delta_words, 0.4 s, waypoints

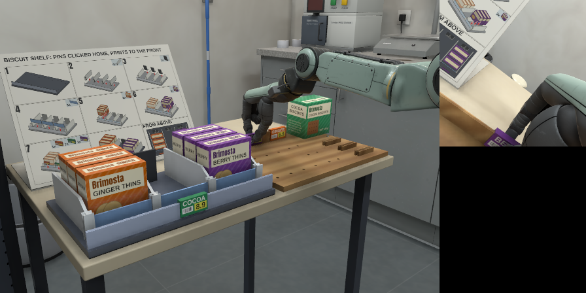R 86 306 1051, -15 97 19, -58 -24 78, 0, tips 20 43 148, 22 68 150, 8 52 88, -13 48 78. Base. Camera 1151, 0 31 95, 100 1 0

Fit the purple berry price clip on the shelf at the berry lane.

R up 24 near 3 open 1t501506498i502492497m500499495r500500495 B500500500
